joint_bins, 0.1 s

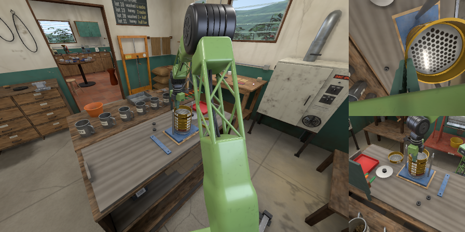R joints -1 31 97 0 52 -120, 845 13 205, 0 0 -100, -86 -51 0, 4. Torso joints 619. Base. Head -10 33. Camera 28 179 681, 83 -15 -55, -18 -98 0

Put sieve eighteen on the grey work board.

127 128 122 128 134 129 0 128 128 128 128 128 128
